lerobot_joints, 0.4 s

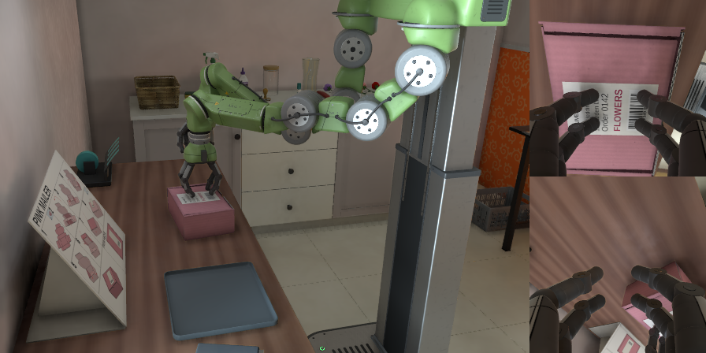R joints 23 3 44 79 66 -140 -109, 560 -345 954, 33 7 -94, -79 56 -24, 30, tips 18 -23 146, 18 23 146, -18 23 147, -18 -23 147. L joints -37 41 36 16 36 -112 82, 559 -158 893, 2 0 -100, -99 -14 -2, 41, tips 19 28 147, 18 -29 147, -18 -29 147, -18 29 147. Torso joints 712. Base. Camera 731 1234 1475, -24 -90 -36, -97 25 2
{"right_j1.pos": 22.6, "right_j2.pos": 3.1, "right_j3.pos": 44.2, "right_j4.pos": 78.9, "right_j5.pos": 65.8, "right_j6.pos": -140.3, "right_j7.pos": -109.3, "right_grip.pos": 24, "right_thumb_x.pos": 18.3, "right_thumb_y.pos": -23.0, "right_thumb_z.pos": 146.4, "right_index_x.pos": 18.4, "right_index_y.pos": 23.0, "right_index_z.pos": 146.4, "right_middle_x.pos": -18.4, "right_middle_y.pos": 23.0, "right_middle_z.pos": 147.0, "right_ring_x.pos": -18.4, "right_ring_y.pos": -23.0, "right_ring_z.pos": 146.8, "left_j1.pos": -37.0, "left_j2.pos": 40.9, "left_j3.pos": 35.8, "left_j4.pos": 16.2, "left_j5.pos": 35.8, "left_j6.pos": -112.3, "left_j7.pos": 81.9, "left_grip.pos": 33, "left_thumb_x.pos": 18.6, "left_thumb_y.pos": 28.3, "left_thumb_z.pos": 146.7, "left_index_x.pos": 18.4, "left_index_y.pos": -28.8, "left_index_z.pos": 146.5, "left_middle_x.pos": -18.4, "left_middle_y.pos": -28.9, "left_middle_z.pos": 146.8, "left_ring_x.pos": -18.4, "left_ring_y.pos": 28.7, "left_ring_z.pos": 146.6, "t1.pos": 711.9, "forward.pos": 0.0, "left.pos": 0.0, "turn_left.pos": 0.0}

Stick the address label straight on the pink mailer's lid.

{"right_j1.pos": 22.6, "right_j2.pos": 3.4, "right_j3.pos": 43.9, "right_j4.pos": 78.6, "right_j5.pos": 65.7, "right_j6.pos": -140.1, "right_j7.pos": -109.5, "right_grip.pos": 24, "right_thumb_x.pos": 18.3, "right_thumb_y.pos": -23.1, "right_thumb_z.pos": 146.4, "right_index_x.pos": 18.4, "right_index_y.pos": 23.1, "right_index_z.pos": 146.4, "right_middle_x.pos": -18.4, "right_middle_y.pos": 23.1, "right_middle_z.pos": 147.0, "right_ring_x.pos": -18.4, "right_ring_y.pos": -23.3, "right_ring_z.pos": 146.8, "left_j1.pos": -37.6, "left_j2.pos": 39.6, "left_j3.pos": 35.9, "left_j4.pos": 16.5, "left_j5.pos": 35.3, "left_j6.pos": -111.3, "left_j7.pos": 81.9, "left_grip.pos": 33, "left_thumb_x.pos": 18.6, "left_thumb_y.pos": 28.6, "left_thumb_z.pos": 147.1, "left_index_x.pos": 18.4, "left_index_y.pos": -28.3, "left_index_z.pos": 146.9, "left_middle_x.pos": -18.4, "left_middle_y.pos": -28.8, "left_middle_z.pos": 146.9, "left_ring_x.pos": -18.4, "left_ring_y.pos": 28.2, "left_ring_z.pos": 146.9, "t1.pos": 712.0, "forward.pos": -0.1, "left.pos": 0.1, "turn_left.pos": 0.0}
